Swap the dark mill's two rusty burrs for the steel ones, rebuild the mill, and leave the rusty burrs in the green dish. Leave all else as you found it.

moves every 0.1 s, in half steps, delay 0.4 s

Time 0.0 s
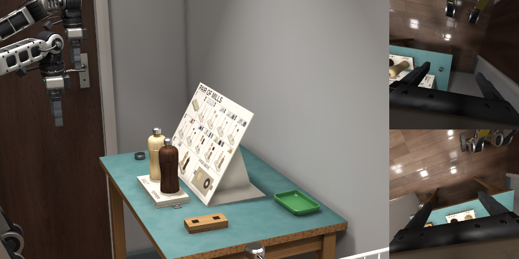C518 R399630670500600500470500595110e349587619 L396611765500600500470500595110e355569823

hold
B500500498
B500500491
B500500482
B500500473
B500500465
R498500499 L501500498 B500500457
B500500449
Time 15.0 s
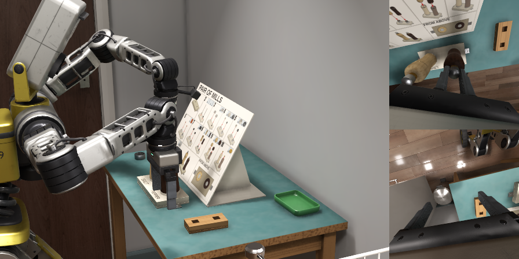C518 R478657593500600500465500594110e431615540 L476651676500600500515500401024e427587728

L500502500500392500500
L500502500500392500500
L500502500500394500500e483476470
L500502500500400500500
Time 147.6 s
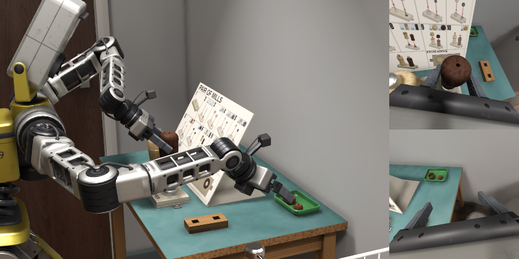C518 R544659604554567551569500427110e448630547 L479654676575567502502500400057e427596743

L502530501
L502520501
L502518501
hold
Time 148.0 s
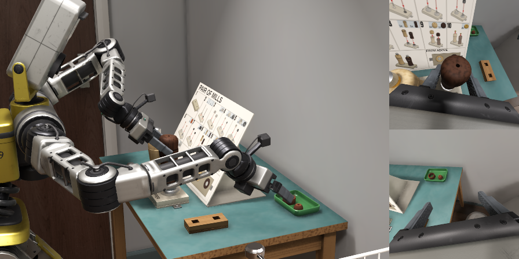C518 R544659604554567551569500427110e448630547 L478659676575566501502500400057e429599743

L502504501
hold
hold
L502504501
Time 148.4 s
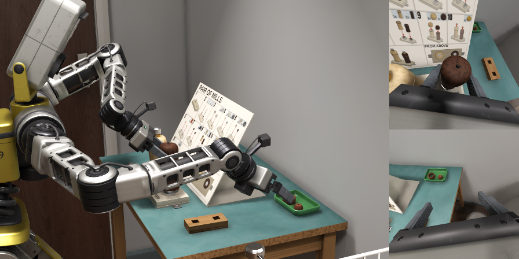C518 R544659604554567551569500427110e448630547 L478663676575566501502500400057e430601743

L502508501500500500519
hold
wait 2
L497498498
L481482500
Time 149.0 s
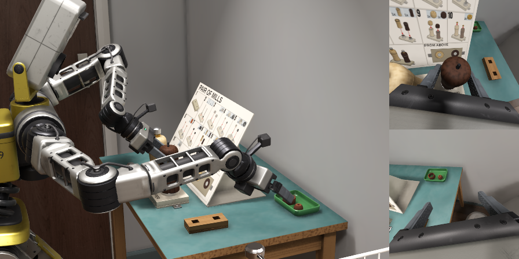C518 R544659604554567551569500427110e448630547 L479664676575566501502500400076e430602743

L462464500e484468502
L444448502e475456505
L436442504501500503470
L447446516505510508500
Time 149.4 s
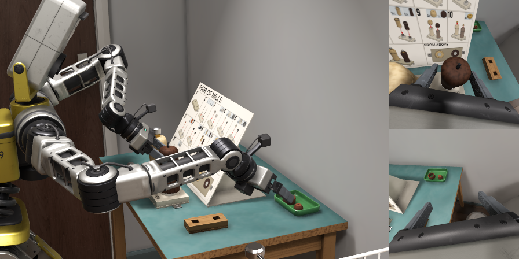C518 R544660604554567551569500427110e448630547 L478664676575566501502500400076e430602743

L464452527510520511500
L473456538511526512500
L477458543513528513500
L479462544512530515500
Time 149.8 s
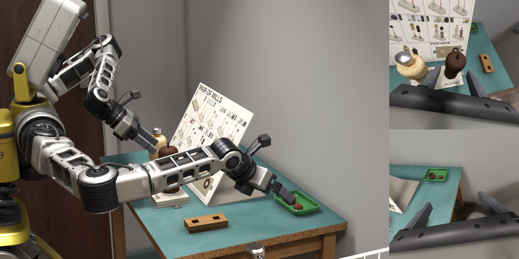C518 R544660604554567551569500427110e448630547 L466653677574567501501500400047e425594744

L479464544512530515500
L481470545514530516500
L482480543515530514500
L481492540513530513500
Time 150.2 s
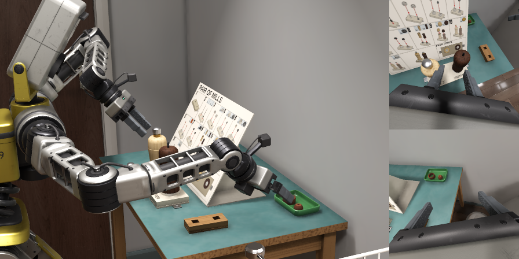C518 R544659604554566551569500427110e448630547 L459642687566575492478509403046e410591761

L481502537512530515500e466518528
L482514536514530516500
L484524535515530514500
L483538534515530514500
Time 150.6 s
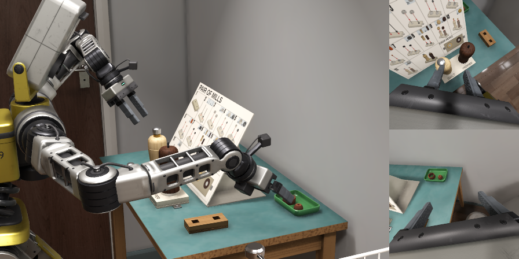C518 R544659604554566551569500427110e448630547 L455637696555583486455515412046e399595771

L484546532514528516500
L486554529512528515500
L486560529513530513500
L483562530515530514500
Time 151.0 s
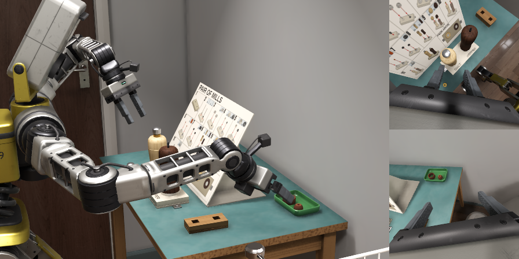C518 R544659604554567551569500427110e448630547 L451642704541590484435517426046e395600776

L484562528514530516500
L486562529512530515500e501524506
L485562531513528513500e498518506
L485560531513528513500
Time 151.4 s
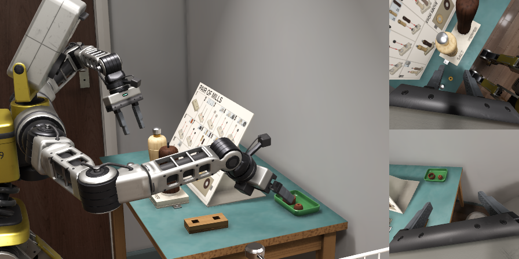C518 R544659604554567551569500427110e448630547 L448655710528595485419515444046e394607779

L485560531515530514500
L485562531514530516500
L486560529512528515500
L487552527511526512500
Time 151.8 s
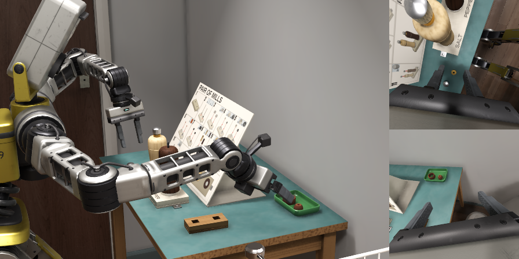C518 R544659604554567551569500427110e448630547 L445669717514598490407510465046e394612780

L490542522511520509500
L494524513506512506500
L498508503
hold
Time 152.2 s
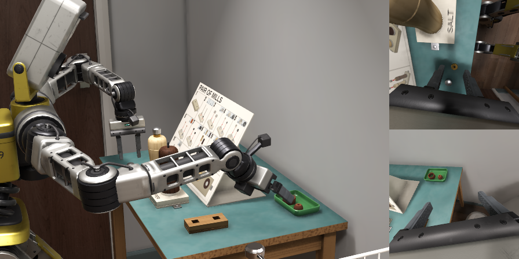C518 R544660604554567551569500427110e448630547 L442681723502600497401502486046e396617781

hold
L500520500
L502542501
L501548498
L501540498e509510497
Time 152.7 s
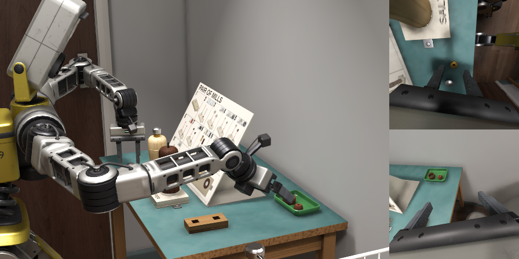C518 R544659604554567551569500427110e448630547 L441685725500600500400500492046e397619780

L500522500e503502499
hold
L500500500
L500500500501500498464
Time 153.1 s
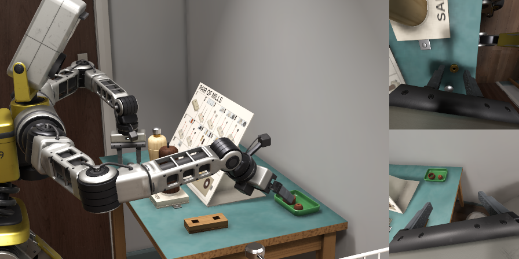C518 R544659604554567551569500427110e448630547 L441693725499600500400499492046e398622780

hold
hold
hold
hold
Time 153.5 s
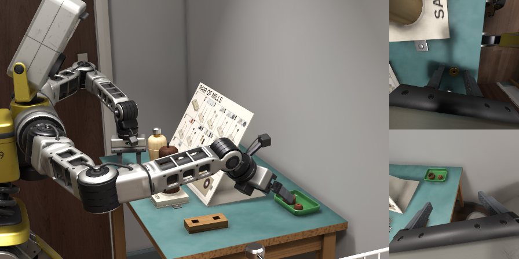C518 R544659604554567551569500427110e448630547 L441695725500600500400500491044e398622780

hold
L501470498
L503440492500498500500
L507422471500486500500
L512418448499474502500
L514418433499466502500
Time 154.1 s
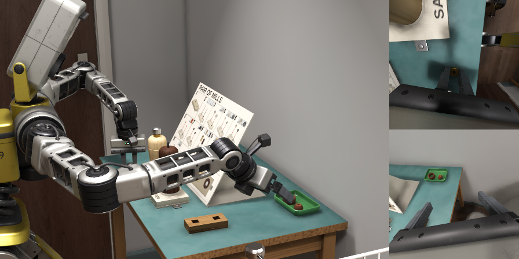C518 R544659604554567551569500427110e448630547 L441694725500600500400500491020e398621780

L516418427500464500500e552442453
L519420426500464500500
L523422427500462500500
L531428430500462500500
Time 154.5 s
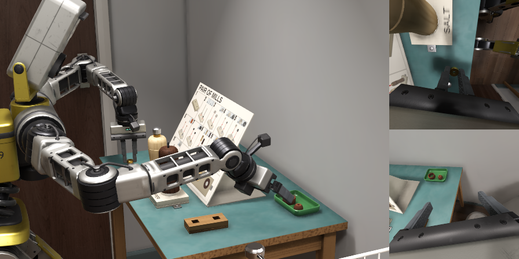C518 R544659604554567551569500427110e448630547 L443677717500600500402500478020e405613775

L542434432500462500500
L557442434500462500500
L569450437500464500500
L578456441498464499500
